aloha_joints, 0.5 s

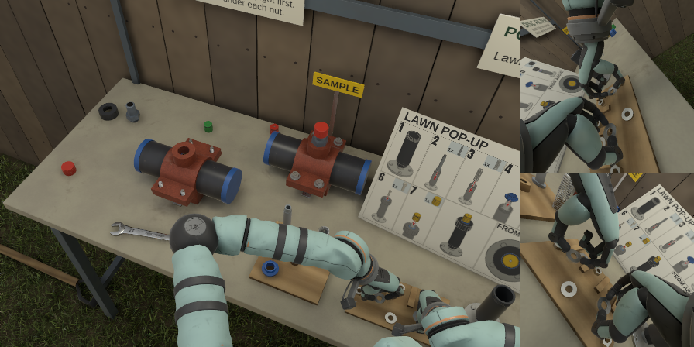R joints 97 48 -79 122 80 -99 121, 495 -32 32, 0 0 -100, 99 15 0, 11, tips 14 22 91, 15 54 92, 5 38 53. L joints 96 63 -79 116 96 -52 29, 498 59 40, 0 0 -100, -46 89 0, 11, tips 14 -23 91, 15 -55 91, 5 -37 55. Torso joints 145. Base. Camera -15 108 1018, 58 26 -77, 41 -91 -1
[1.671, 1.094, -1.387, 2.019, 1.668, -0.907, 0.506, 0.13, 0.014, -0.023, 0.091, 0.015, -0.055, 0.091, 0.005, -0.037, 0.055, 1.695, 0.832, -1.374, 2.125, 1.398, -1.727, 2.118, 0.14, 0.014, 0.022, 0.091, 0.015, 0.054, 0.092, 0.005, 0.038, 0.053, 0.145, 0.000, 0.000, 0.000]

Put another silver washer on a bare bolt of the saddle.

[1.792, 0.954, -1.249, 1.598, 2.241, -1.187, -0.035, 0.00, 0.015, -0.031, 0.088, 0.016, -0.047, 0.088, 0.005, -0.038, 0.053, 1.670, 1.012, -1.174, 2.186, 1.551, -1.361, 1.289, 0.00, 0.015, 0.030, 0.088, 0.016, 0.047, 0.088, 0.005, 0.038, 0.053, 0.145, 0.000, 0.000, 0.000]
